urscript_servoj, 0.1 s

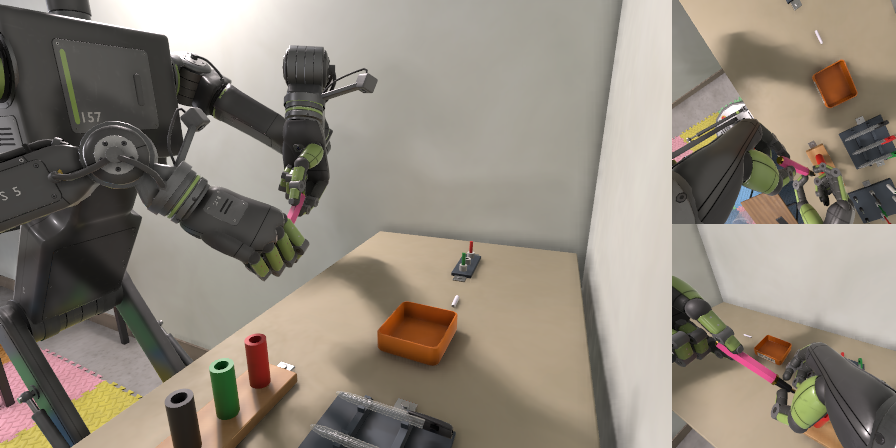R joints 37 38 -47 112 47 -59 57, 479 -56 903, -8 55 -83, 99 14 -1, 6, tips 18 31 106, 18 61 108, 7 43 74, -9 40 66, -21 39 60. L joints 53 21 -45 104 65 -105 160, 467 17 965, 12 -81 -58, 8 -57 82, 1, tips 16 -35 123, 16 -57 124, 7 -45 63, -10 -43 56, -22 -42 51. Torso joints 418. Base. Camera 786 -435 1087, -47 84 -27, 88 48 -4
servoj([0.6442, 0.6711, -0.8130, 1.9556, 0.8275, -1.0229, 1.0000]) # right
rq_move(240) # right
set_thumb([0.018, 0.031, 0.106]) # right
set_index([0.018, 0.061, 0.108]) # right
set_middle([0.007, 0.043, 0.074]) # right
set_ring([-0.009, 0.040, 0.066]) # right
set_little([-0.021, 0.039, 0.060]) # right
servoj([0.9303, 0.3743, -0.7850, 1.8109, 1.1343, -1.8377, 2.7903]) # left
rq_move(251) # left
set_thumb([0.016, -0.035, 0.123]) # left
set_index([0.016, -0.057, 0.124]) # left
set_middle([0.007, -0.045, 0.063]) # left
set_ring([-0.010, -0.043, 0.056]) # left
set_little([-0.022, -0.042, 0.051]) # left
set_torso([0.418])
set_base([0.000, 0.000, 0.0000])

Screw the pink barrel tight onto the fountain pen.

rq_move(251) # right
set_thumb([0.018, 0.034, 0.106]) # right
set_index([0.019, 0.056, 0.108]) # right
set_middle([0.006, 0.044, 0.073]) # right
set_ring([-0.009, 0.041, 0.066]) # right
set_little([-0.021, 0.039, 0.059]) # right
rq_move(255) # left
set_thumb([0.018, -0.056, 0.115]) # left
set_index([0.020, -0.036, 0.114]) # left
set_base([0.000, 0.000, -0.0002])
